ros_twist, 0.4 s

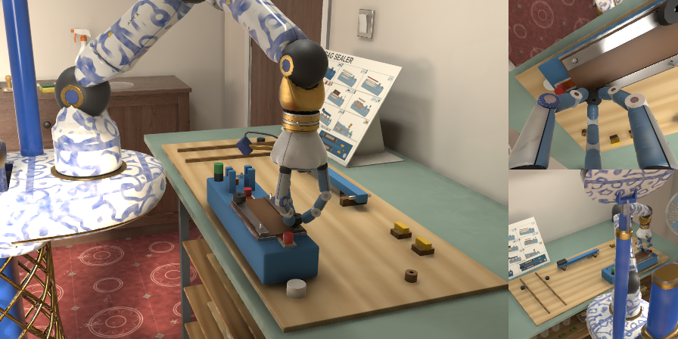R 370 -415 101, -1 0 -100, 83 55 0, 18, tips 0 -17 146, 15 8 146, -15 8 146. Base. Camera 12 -1195 470, 32 89 -32, 94 -33 2

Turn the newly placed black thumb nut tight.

twist: {linear: {x: 0.000, y: 0.000, z: 0.000}, angular: {x: -0.01, y: 0.00, z: -2.14}}
gripper: {position: 0.003}
thumb: {thumb_x: 0.000, thumb_y: 0.000, thumb_z: 0.000}
index: {index_x: 0.000, index_y: 0.000, index_z: 0.000}
middle: {middle_x: 0.000, middle_y: 0.000, middle_z: 0.000}
cmd_vel: {linear: {x: 0.000, y: 0.000}, angular: {z: 0.000}}
